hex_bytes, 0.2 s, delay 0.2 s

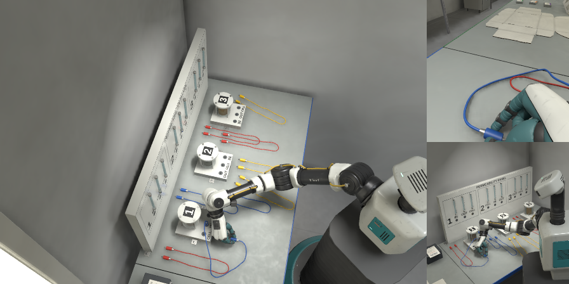R 63 1744 595, 53 84 -12, -22 0 -98, 2, tips 17 35 124, 16 58 126, 6 45 62, -10 43 56, -22 42 51. Base. Camera 1762, -1 85 53, 100 1 0

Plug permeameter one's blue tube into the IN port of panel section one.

7E97FA808800800800FEC800800800800800800800800800800800800800800800800800800
